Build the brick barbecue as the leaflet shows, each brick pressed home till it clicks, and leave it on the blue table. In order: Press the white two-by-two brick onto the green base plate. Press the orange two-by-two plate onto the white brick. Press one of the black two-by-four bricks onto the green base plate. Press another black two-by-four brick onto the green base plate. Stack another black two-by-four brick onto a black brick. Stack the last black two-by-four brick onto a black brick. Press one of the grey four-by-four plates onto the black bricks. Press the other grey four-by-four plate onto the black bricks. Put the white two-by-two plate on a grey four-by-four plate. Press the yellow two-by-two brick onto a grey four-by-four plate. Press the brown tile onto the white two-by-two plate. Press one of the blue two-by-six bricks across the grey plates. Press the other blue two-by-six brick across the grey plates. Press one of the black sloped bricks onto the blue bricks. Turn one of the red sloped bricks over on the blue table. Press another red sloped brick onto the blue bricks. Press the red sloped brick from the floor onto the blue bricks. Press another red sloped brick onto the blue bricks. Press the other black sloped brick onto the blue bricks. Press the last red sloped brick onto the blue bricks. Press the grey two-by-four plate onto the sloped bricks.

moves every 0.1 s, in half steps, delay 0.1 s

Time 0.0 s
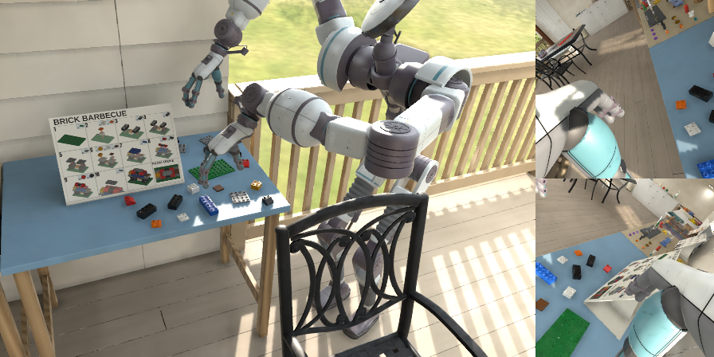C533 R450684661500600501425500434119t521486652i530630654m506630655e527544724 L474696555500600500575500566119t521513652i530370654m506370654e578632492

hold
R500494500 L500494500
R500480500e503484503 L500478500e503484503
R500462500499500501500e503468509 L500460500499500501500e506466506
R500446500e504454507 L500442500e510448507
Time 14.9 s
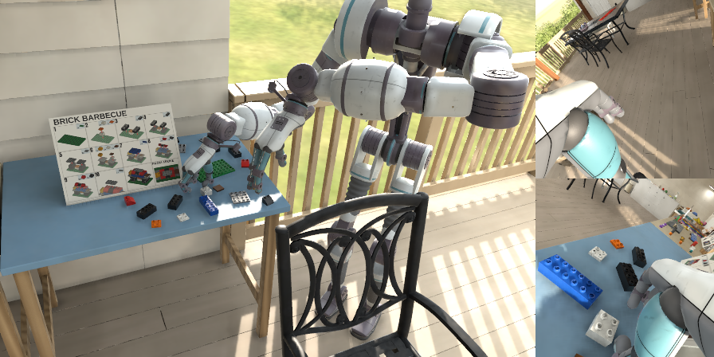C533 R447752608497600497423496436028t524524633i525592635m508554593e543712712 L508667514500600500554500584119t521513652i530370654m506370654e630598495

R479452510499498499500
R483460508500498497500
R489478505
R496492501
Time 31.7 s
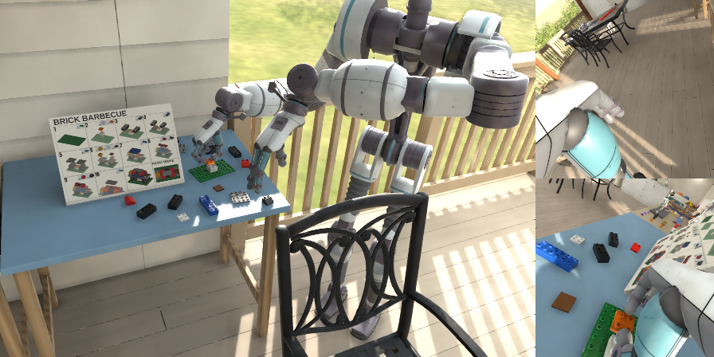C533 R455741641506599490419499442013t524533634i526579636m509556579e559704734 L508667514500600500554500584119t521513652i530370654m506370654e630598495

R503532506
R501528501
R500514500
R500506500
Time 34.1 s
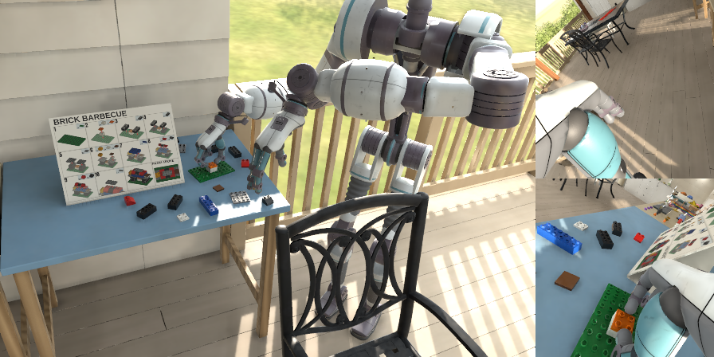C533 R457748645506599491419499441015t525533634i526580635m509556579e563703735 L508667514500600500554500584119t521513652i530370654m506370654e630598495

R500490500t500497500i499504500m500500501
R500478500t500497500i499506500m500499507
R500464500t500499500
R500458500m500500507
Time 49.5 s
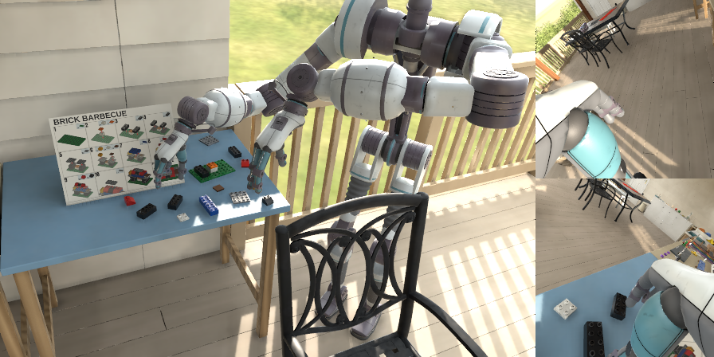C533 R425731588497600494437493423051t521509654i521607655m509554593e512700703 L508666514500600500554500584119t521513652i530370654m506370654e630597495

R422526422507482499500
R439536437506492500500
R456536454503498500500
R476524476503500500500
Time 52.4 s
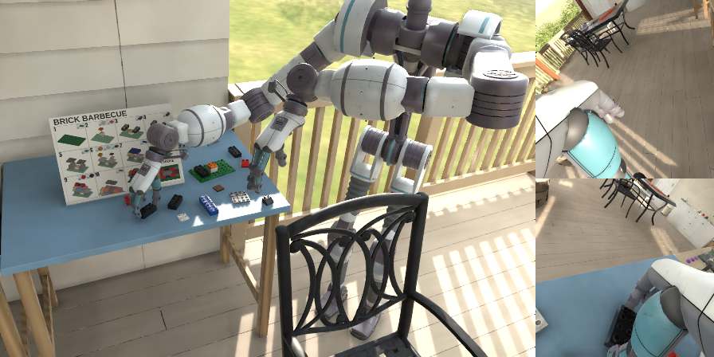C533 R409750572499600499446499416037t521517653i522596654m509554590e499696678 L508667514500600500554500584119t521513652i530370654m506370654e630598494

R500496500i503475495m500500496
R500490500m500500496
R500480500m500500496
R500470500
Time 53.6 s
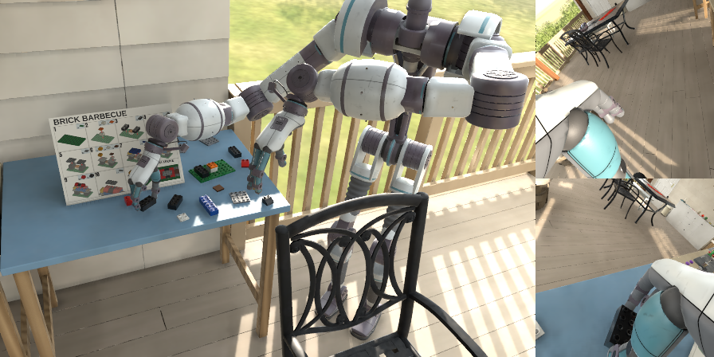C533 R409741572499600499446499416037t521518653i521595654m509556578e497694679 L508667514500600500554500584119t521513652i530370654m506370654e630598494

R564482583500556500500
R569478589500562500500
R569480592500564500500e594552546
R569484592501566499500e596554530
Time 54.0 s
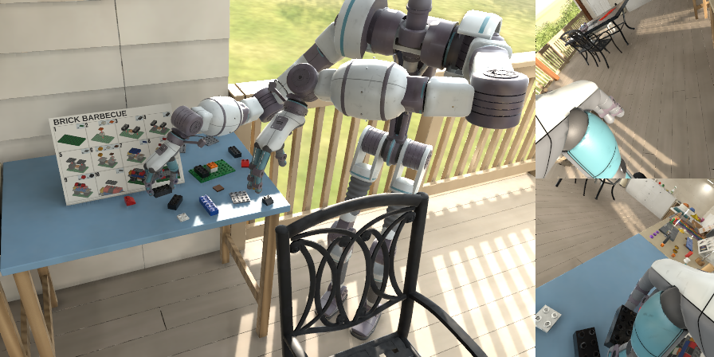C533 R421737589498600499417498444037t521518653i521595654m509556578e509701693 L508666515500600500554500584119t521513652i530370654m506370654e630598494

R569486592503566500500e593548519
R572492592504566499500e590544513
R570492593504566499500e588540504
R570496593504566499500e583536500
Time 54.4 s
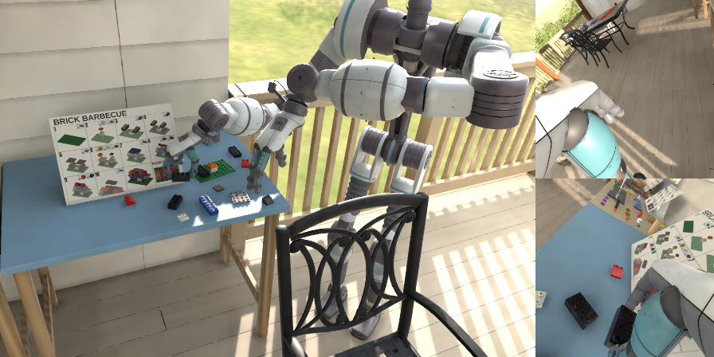C533 R435734607498600499401498486037t521518653i521595654m509556578e529711698 L508666514500600500554500584119t521513652i530370654m506370654e630598495

R570502593504566499500e582534496
R570504590504566499500e579530490
R570508593503566497500e579526487
R572508592503566497500e577522484
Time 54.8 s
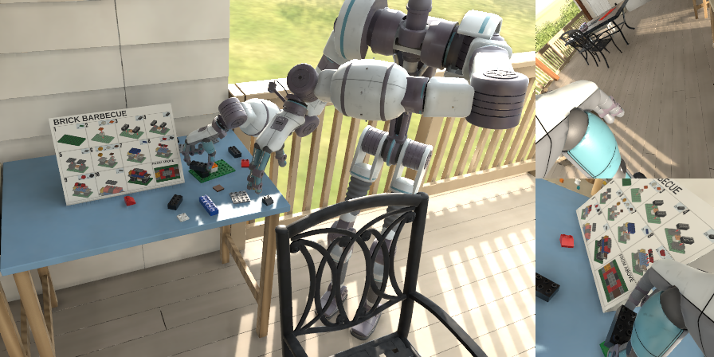C533 R449734627498600500405498531037t521518653i521595654m509556578e547718698 L508667514500600500554500584119t521513652i530370654m506370654e630598494

R570512593504566499500e574520482
R569516589506564497500e571518479
R558528575504554496500e563514481
R541536555503540497500e551508487
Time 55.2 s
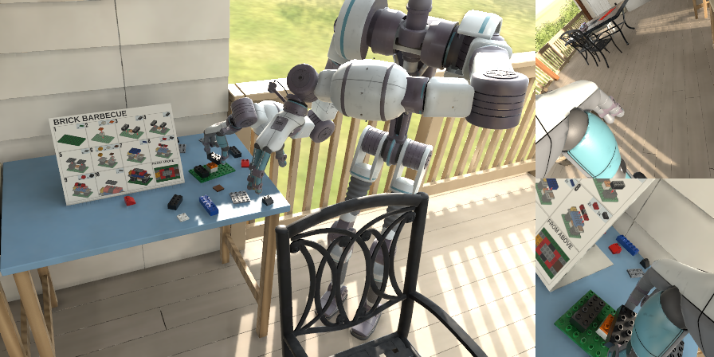C533 R463736645499600501428498569037t521518653i521595654m509556578e564723696 L508667514500600500554500584119t521513652i530370654m506370654e630598494

R523544533504524499500e535504494
R510542513e520502498
R503536500e511502500
R501528499
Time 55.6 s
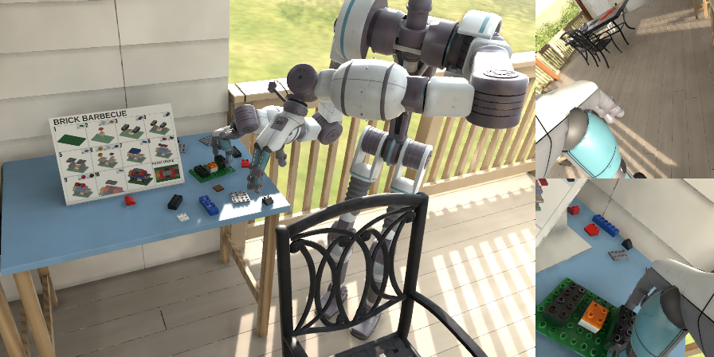C533 R467744651500600503439498579037t521518653i521595654m509556578e572724694 L508667514500600500554500584119t521513652i530370654m506370654e630597495

R499516499
R500506500
hold
hold
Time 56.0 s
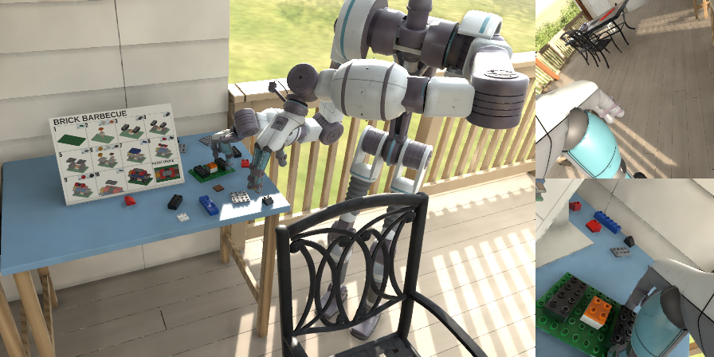C533 R467747651500600503439497579037t521518653i521595654m509556578e573724694 L508667514500600500554500584119t521513652i530370654m506370654e630598494

R500504500t501520497i502481497
Rt501507500i501494500
Rt500499500i500501500
hold
Rt500499500
Ri500501500
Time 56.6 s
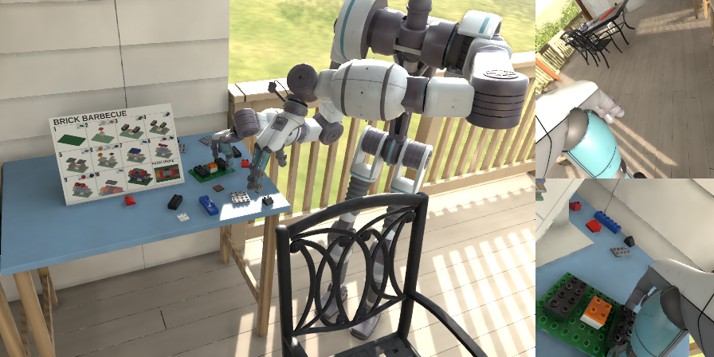C533 R467747651500600503438497579040t521516653i521597654m509556578e573724694 L508667514500600500554500584119t521513652i530370654m506370654e630598494

R500500500t500497500i500502500
Rt500495500i500507500m500499504
Ri500506500m500498509
Rt500499500m500498509
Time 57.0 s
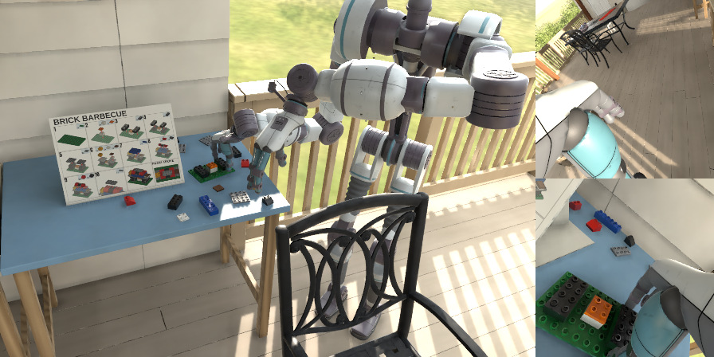C533 R467747651500600503439498579046t521512653i521602654m509555581e573724694 L508667514500600500554500584119t521513652i530370654m506370654e630598494

R500498500m500500508
R500486500m500500506
R500472500
R500466500m500500502
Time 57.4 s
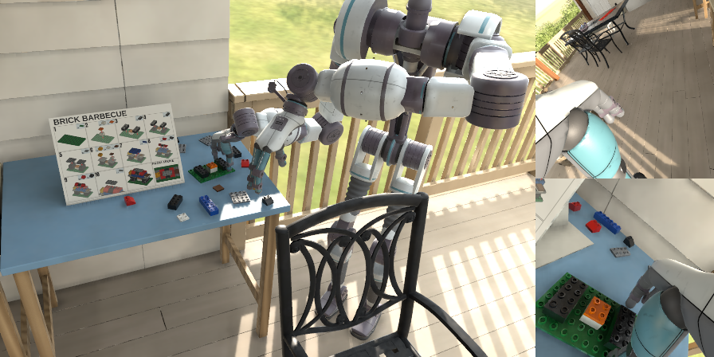C533 R467745651500600503439497579047t521512653i521604654m509554591e573724694 L508667514500600500554500584119t521513652i530370654m506370654e630598494

R500470500
R500482500
hold
hold
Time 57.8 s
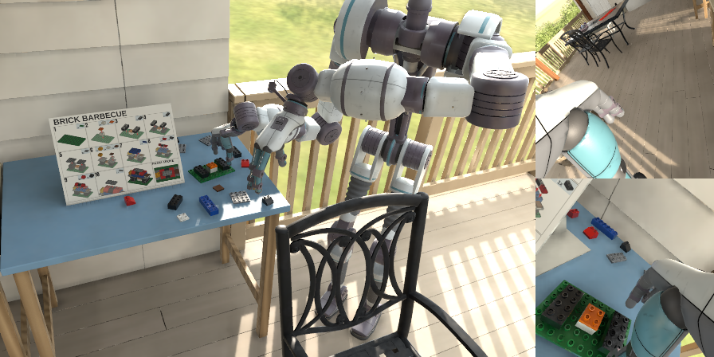C533 R467740651500600503439497579047t521512653i521604654m509554592e571724693 L508667514500600500554500584119t521513652i530370654m506370654e630598494

R500500500
Rt500502500i500498500
Rt500505500i500494500
Rt500509500i500491500
Rt501511500i501490500
Rt500511500i501490500
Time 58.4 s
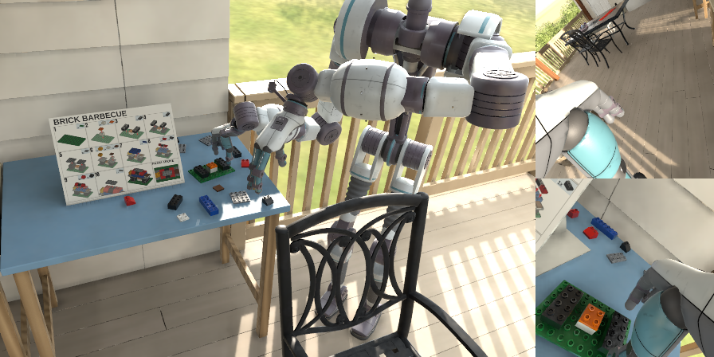C533 R467740651500600503439497579039t521516653i521598654m509554592e571724693 L508667514500600500554500584119t521513652i530370654m506370654e630598494

Rt500510500i501489500
Rt500509500i501489500
Rt500509500i501489500
Rt500510500i501490500
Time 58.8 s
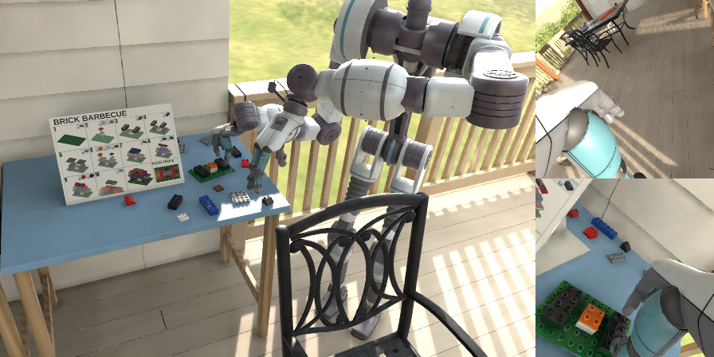C533 R467740651500600503439498579019t521529653i523585655m509554592e571724693 L508667514500600500554500584119t521513652i530370654m506370654e630598494

R503500500t500509500i500496500
R503500500497500500500t500504500i500497500
Rt500500499i500499500
Rt501504499i501494499m500500499
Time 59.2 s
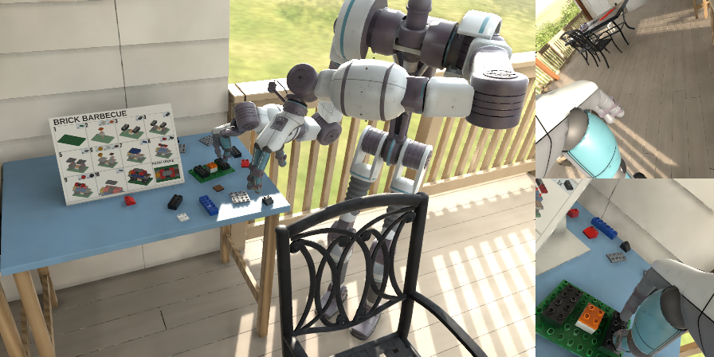C533 R468740651500600502439498579005t521539654i524577655m509554592e571724693 L508667514500600500554500584119t521513652i530370654m506370654e630598494

R500502500t500501500i500499500m500500501
Rt500502500i500498500m500501500
R500508500t501507498i501494498m500500497
R500514500t500501500i500501500m499500500e501498507
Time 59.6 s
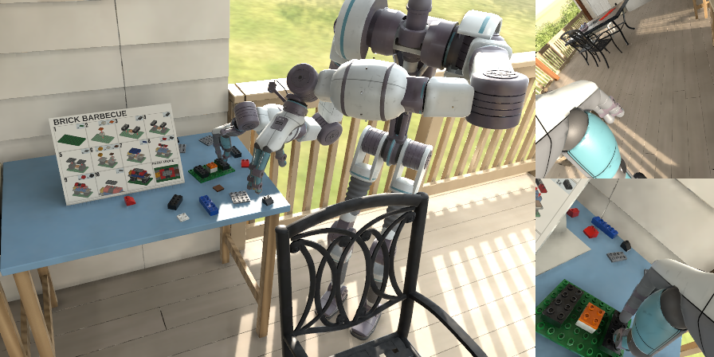C533 R468741651500600502439499579002t521541653i524574655m509554593e572724693 L508667514500600500554500584119t521513652i530370654m506370654e630598494

R500522500t500498501m500500501
R500524500m500500502
R501528501i499503501
R501532501t499497501i499504501
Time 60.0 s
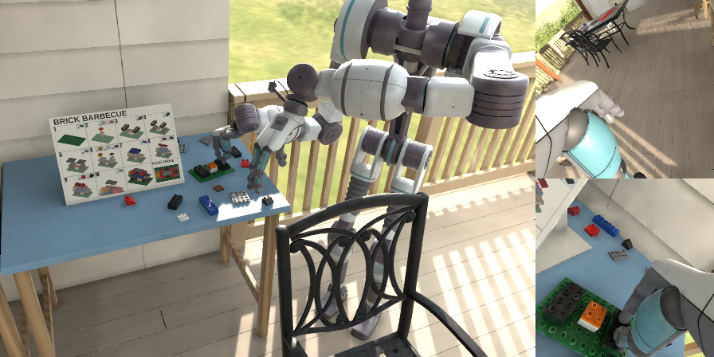C533 R467743650499600501439498579000t522544653i524572654m508554593e572724694 L508666514500600500554500584119t521513652i530370654m506370654e630597495

R501530501t499496501
R500526500t499495501i499504501
R499506501t499494502i499504502
R501484501t499494502i499505502
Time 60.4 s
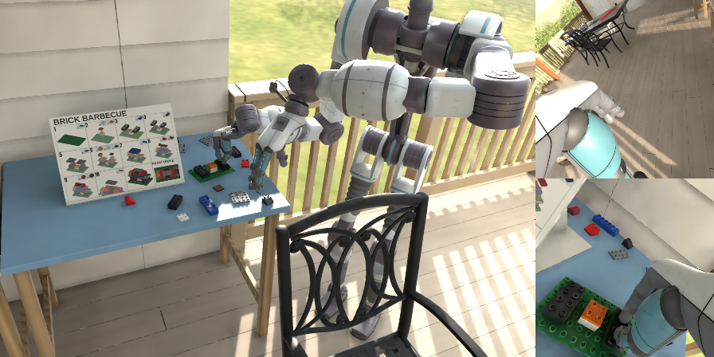C533 R468743651499600501439498579000t522544652i524573654m508554593e573724694 L508667514500600500554500584119t521513652i530370654m506370654e630598495

R507464507t499494502
R514452509e490494510
R514466509t500501499i500499499
Rt500503499i500498499
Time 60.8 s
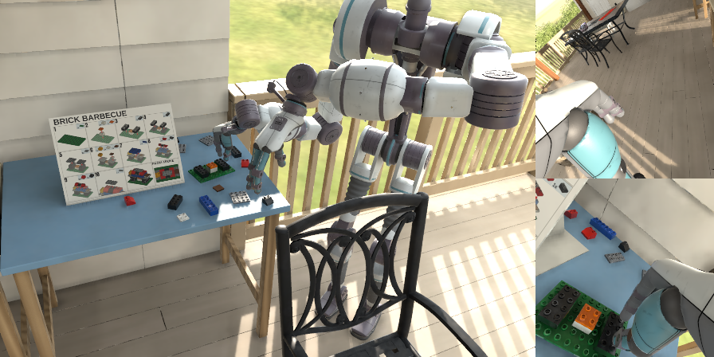C533 R469738652500600502439499579007t521538654i523577656m508554593e572724695 L507667514500600500554500584119t521513652i530370654m506370654e630598494

hold
R497502500t500501500i500499500
hold
hold
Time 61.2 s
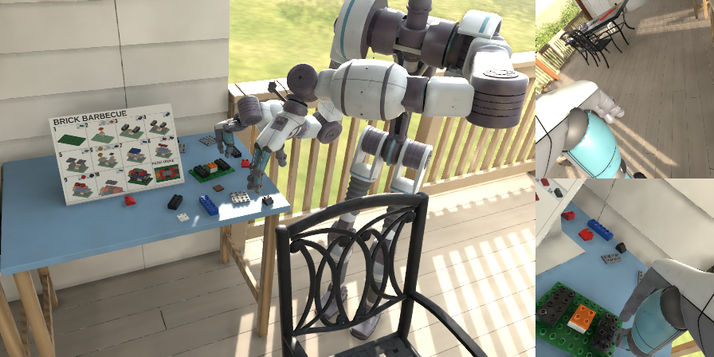C533 R470736652500600502439499579003t521541653i524575655m508554593e571723695 L508667514500600500554500584119t521513652i530370654m506370654e630597495

Rt500499500i499503500
Rt500487502i499516502
Rt500469503i498531502
Rt500455499i498541499
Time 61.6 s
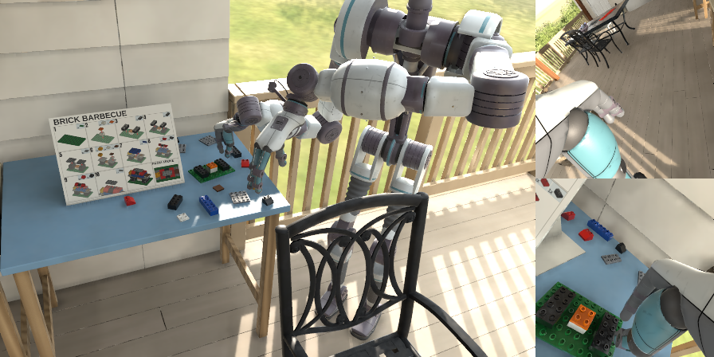C533 R470736652500600502439499579009t521538654i523580656m508554593e571723695 L508666514500600500554500584119t521513652i530370654m506370654e630597495

Rt501463497i499534497
Rt501475496i500523496
hold
hold
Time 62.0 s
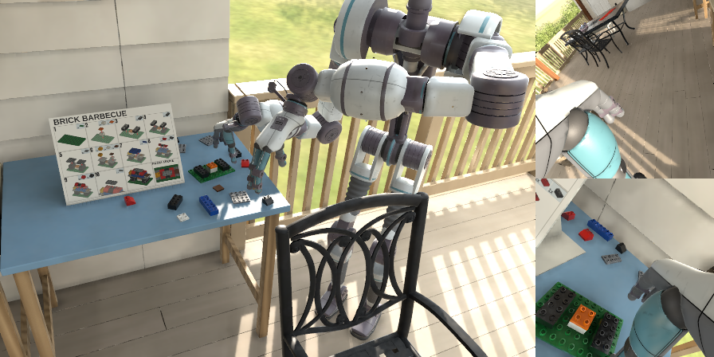C533 R470736652500600502439499579079t522491653i521626654m508554593e571723695 L508667514500600500554500584119t521513652i530370654m506370654e630597495

hold
R504502513501478501500t500504501i500497501
R508504528501458501500t500508501i500493501
R513504543500444503500t500510501i500491501
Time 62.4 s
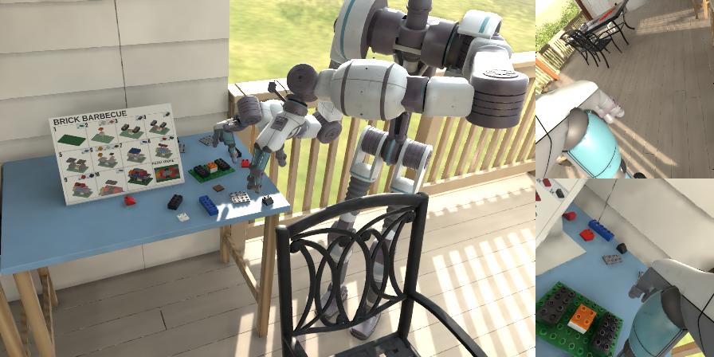C533 R470736653500600502435498576082t522487652i522627654m508554593e572723698 L508667514500600500554500584119t521513652i530370654m506370654e630597495

R513502546499440501500t500510500i500490500e544444635
R513502546499438501500t499510500i500491500
R512504544497436503500t499511500i500490500
R512508541497436503500t500511500i500490498
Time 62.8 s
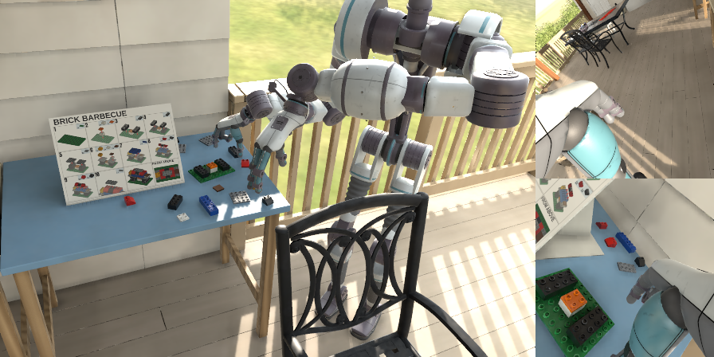C533 R472737662499600503410498544062t522501653i522613655m508554593e580713723 L508666515500600500554500584119t521513652i530370654m506370654e630597495

R513510543499438504500t500510497i500489493e534396631
R513512543499438504500t501510490i501490487e523382631
R512514544497436503500t502511483i502491484
R511514543496436501500t502508484i501497492
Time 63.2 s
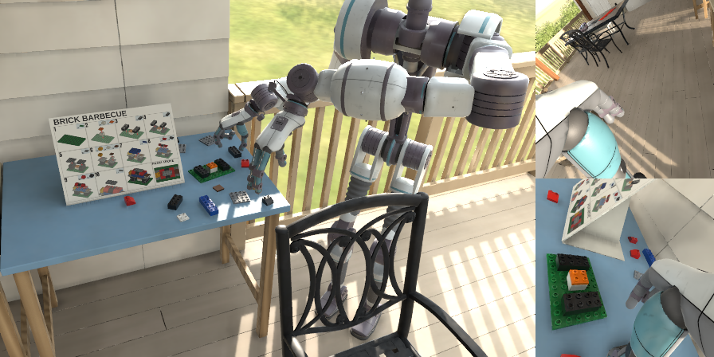C533 R474739670496600502400496502040t522515650i522598647m508554593e586693749 L508667514500600500554500584119t521513652i530370654m506370654e630598495

R511514543497438500500i501497494
R511514537499446501500
R508510528497456503500t500501499
R504506516496474501500t501501499
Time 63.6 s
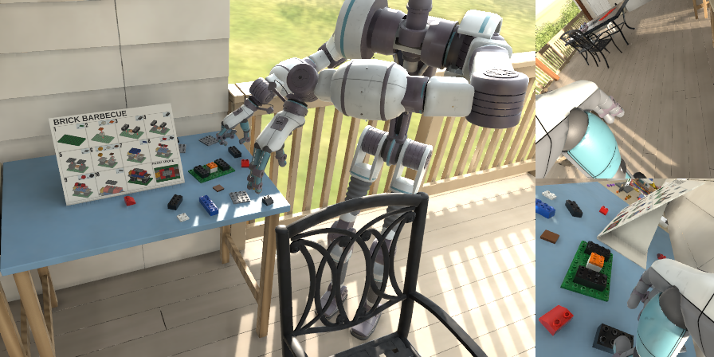C533 R477742679496600500408496460029t524523634i524592636m508554593e581665770 L508667514500600500554500584119t521513652i530370654m506370654e630597495

R501502507497490500500t500501500
hold
hold
hold
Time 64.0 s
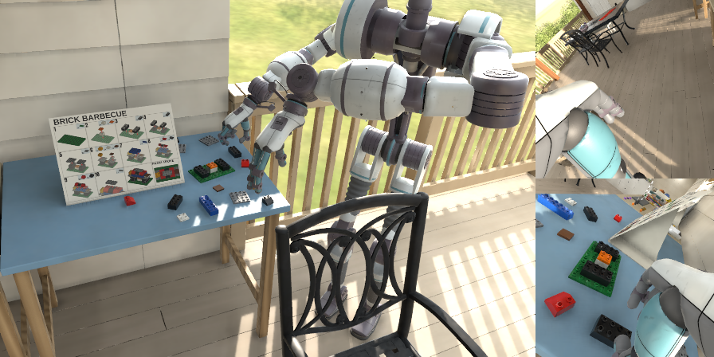C533 R477743681495600498413495450028t524525634i524592635m508554593e578656774 L508667514500600500554500584119t521513652i530370654m506370654e630597495

R500516500
R500530500
R501538499
R501536499
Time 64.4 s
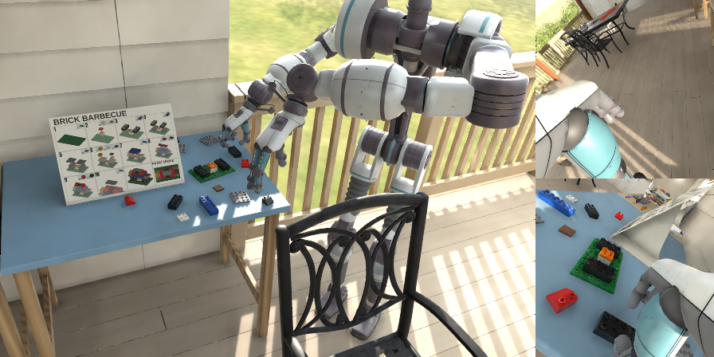C533 R477747681495600498413495450028t524525634i524592635m508554593e578658774 L508667514500600500554500584119t521513652i530370654m506370654e630597495

R501530499
R500524500
hold
R501506501
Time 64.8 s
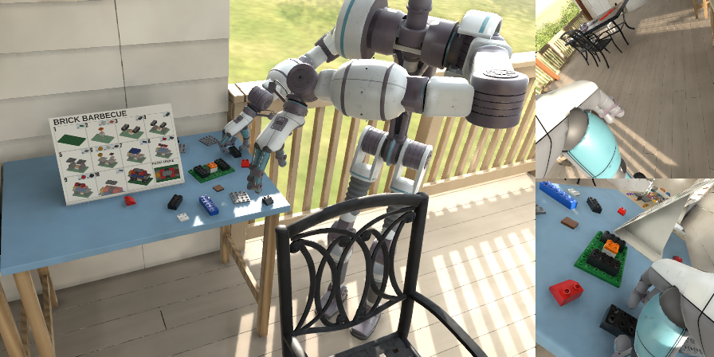C533 R477752680495600498413495450028t524525634i524592635m508554593e578662772 L508667514500600500554500584119t521513652i530370654m506370654e630597495

hold
hold
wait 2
Rt500504500i500496500
R500498500t500507500i501493500
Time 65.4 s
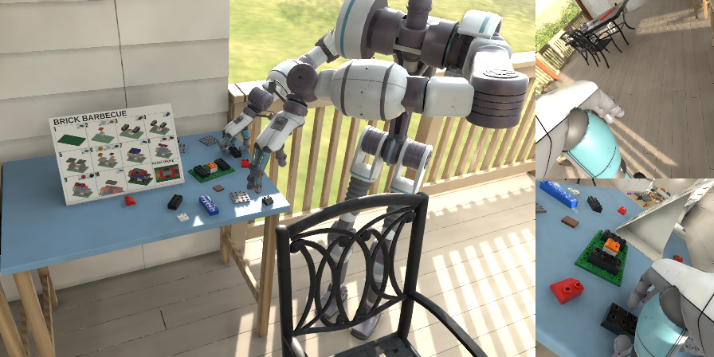C533 R477753681495600498413495450027t524525634i525592635m508554593e579662772 L508667514500600500554500584119t521513652i530370654m506370654e630597495

Rt500510500i501490500
Rt500510499i501490500
Ri500495500
Rt500496499i500498499
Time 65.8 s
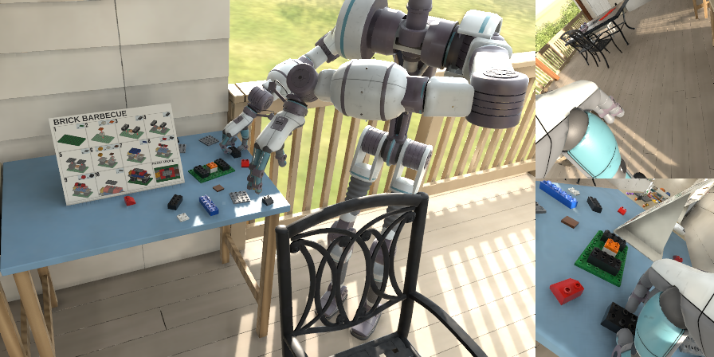C533 R477752681495600498413495450013t524534634i526582636m508554593e579662772 L508667514500600500554500584119t521513652i530370654m506370654e630597495

Rt501501497i501493496m500500497
Rt501507496i502488494m500499496
R500498500t501511496i502489495m500500496
R500494500t501514495i502486495m500500496
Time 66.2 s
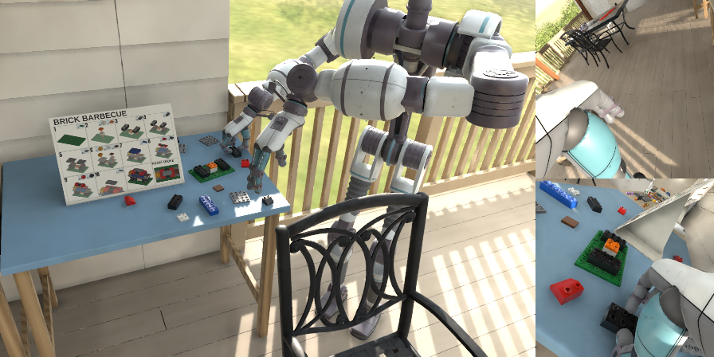C533 R477752681495600498413495450013t524533633i526580634m508554590e579662772 L508667514500600500554500584119t521513652i530370654m506370654e630597495

R500486500m500500496
R500474500m500500496
R500468500m500500496
R500466500e490472513
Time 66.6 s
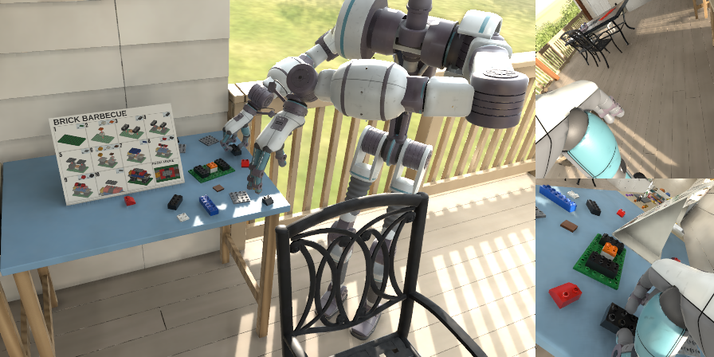C533 R477749681495600498413495450013t524534633i526580635m508554584e579660772 L508667514500600500554500584119t521513652i530370654m506370654e630597495

R500474500500500497500m500500496e488476511
Re491488505
R497496500500500500500
Rm500501498
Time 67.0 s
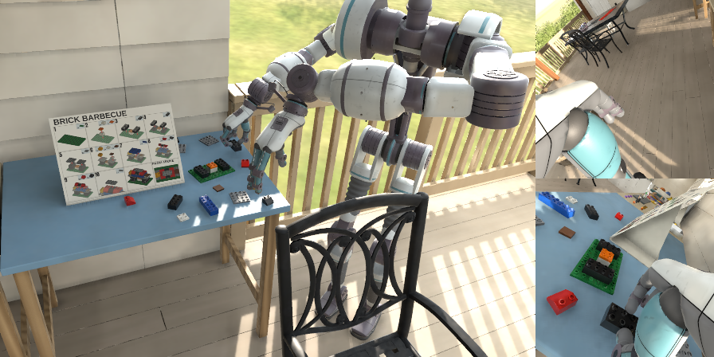C533 R477744681496600498413496450013t524534633i526580635m508554580e577656774 L508667514500600500554500584119t521513652i530370654m506370654e630598495

hold
R495494483500498500500
R482484453500494500500
R469478424500490500500
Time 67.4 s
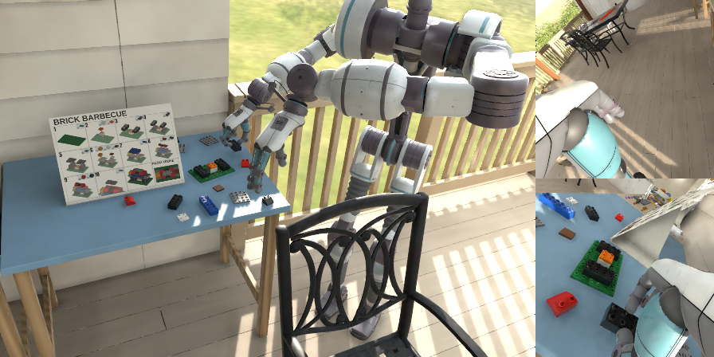C533 R477744679496600498414496449013t524534633i526580635m508555579e576657774 L508666514500600500554500584119t521513652i530370654m506370654e630597495

R462478409501488499500
R459482403501488499500e393524473
R461490402501488499500e396528467
R470506423500490500500e421528465
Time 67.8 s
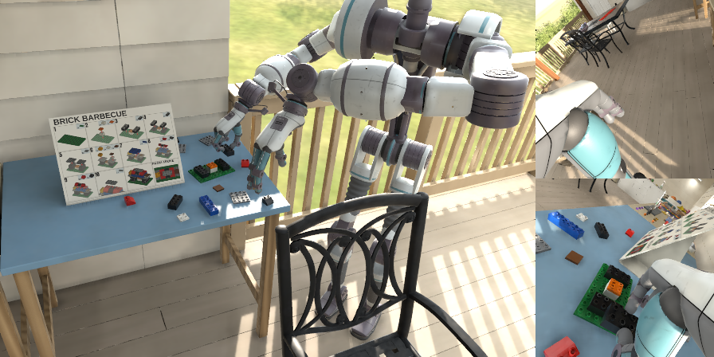C533 R469740660497600499418497443013t524534633i526580635m508555579e559662769 L508667514500600500554500584119t521513652i530370654m506370654e630597495

R482522456e459524475
R495532486500498500500e488516487
R499526496
R501522501
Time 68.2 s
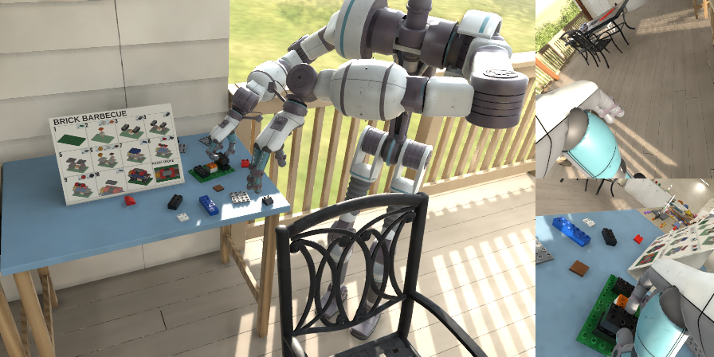C533 R466744651497600499420497440013t524534633i526580635m508555579e548667764 L507666514500600500554500584119t521513652i530370654m506370654e630597495

hold
hold
hold
hold
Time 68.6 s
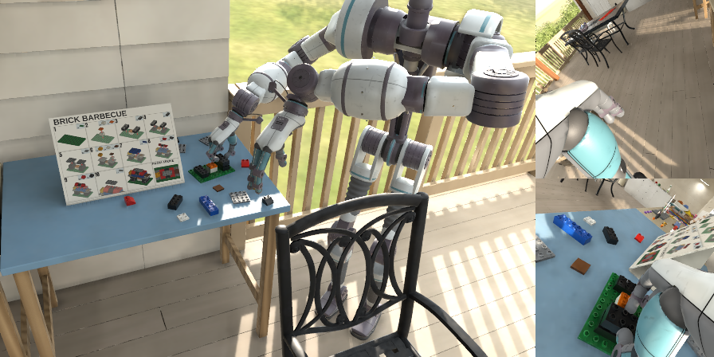C533 R466745652497600499420496440013t524534633i526580635m508555579e548668763 L508667514500600500554500584119t521513652i530370654m506370654e630597495

R501504501
R501500501
hold
R503500500
R504502501
R503506500
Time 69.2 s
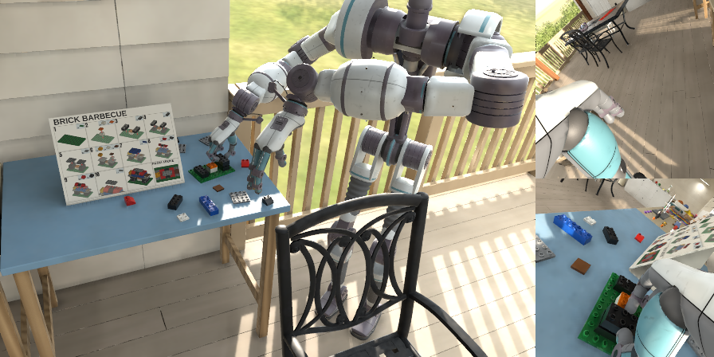C533 R466745652497600499420497440013t524534633i526580635m508555579e549668764 L508667514500600500554500584119t521513652i530370654m506370654e630597495

R500516500
R500526500
R500532500
R499534501
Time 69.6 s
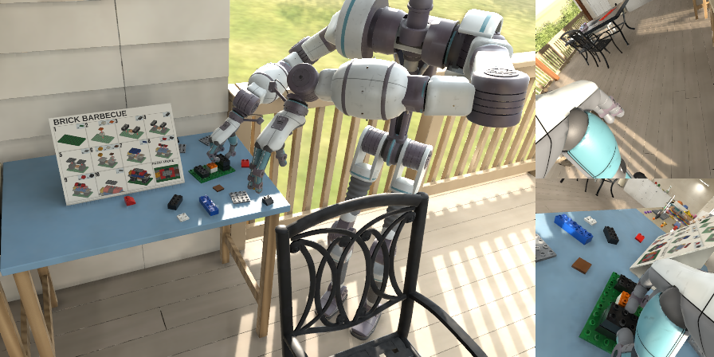C533 R467746652496600498420496440013t524534633i526581635m508555579e549669763 L508666515500600500554500584119t521513652i530370654m506370654e630597495

R499526501
R499520501
R499508501
R499496501499498499500
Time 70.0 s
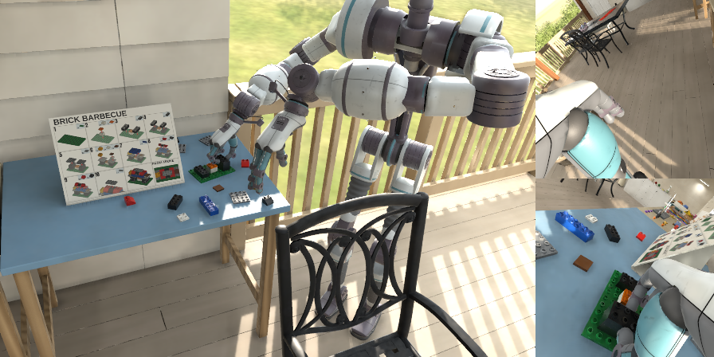C533 R467748652496600498420496440013t524534632i526581635m508555579e549670763 L508667514500600500554500584119t521513652i530370654m506370654e630597495

R499494501
hold
hold
hold
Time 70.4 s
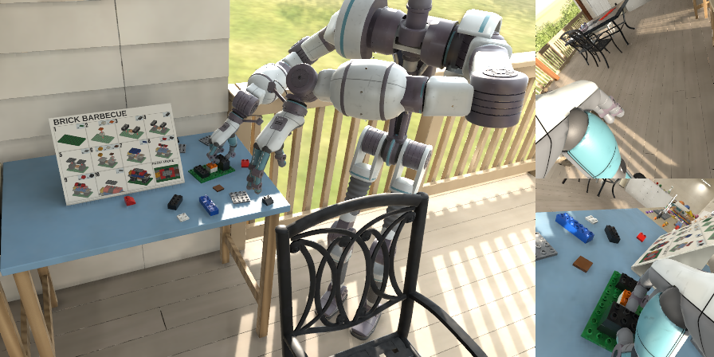C533 R466747652497600498421496439013t524534633i526580635m508555579e549669763 L508667514500600500554500584119t521513652i530370654m506370654e630597495

hold
hold
Rt500506498i501492497
R500498500t500500499i500499500
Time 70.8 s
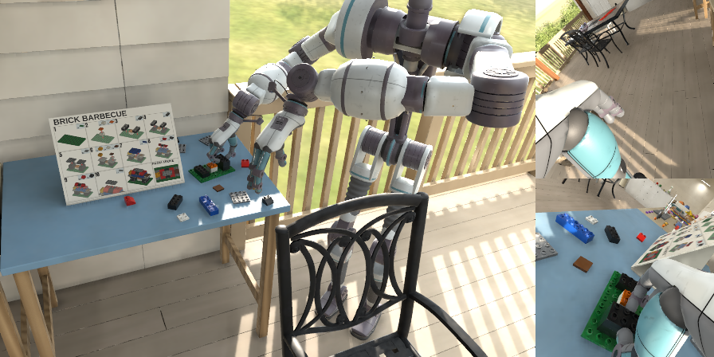C533 R466747652497600498421496439013t524534633i526580635m508555579e549669764 L508667514500600500554500584119t521513652i530370654m506370654e630597495

Rt500499500i500501500
R500498500t500499500
R500496500t500499500i500501500
R500490500t500499500
